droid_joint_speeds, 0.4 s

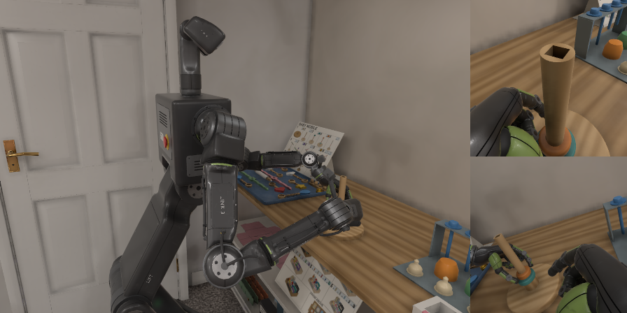R joints -17 29 23 120 81 -57 23, 398 -255 970, 19 85 -49, 98 -19 4, 47, tips 15 4 125, 16 89 126, 6 43 74, -10 40 66, -21 39 60. L joints 46 2 -46 62 55 -55 19, 554 -107 877, -27 -48 -83, -90 43 5, 30, tips 17 -16 125, 22 -79 126, 6 -43 74, -10 -40 66, -21 -39 60. Torso joints 474. Base. Camera -236 -947 1383, 38 89 -27, 92 -39 0

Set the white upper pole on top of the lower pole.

[0.00, 0.00, 0.00, 0.00, 0.00, 0.00, 0.00, 0.51, 0.000, 0.000, 0.000, 0.000, 0.000, 0.000, 0.000, 0.000, 0.000, 0.000, 0.000, 0.000, 0.000, 0.000, 0.000, 0.00, 0.01, 0.00, 0.02, 0.00, 0.00, 0.01, 0.61, -0.003, 0.000, 0.000, -0.017, -0.001, 0.000, 0.000, 0.000, 0.000, 0.000, 0.000, 0.000, 0.000, 0.000, 0.000, 0.000, 0.000, 0.000, 0.000]
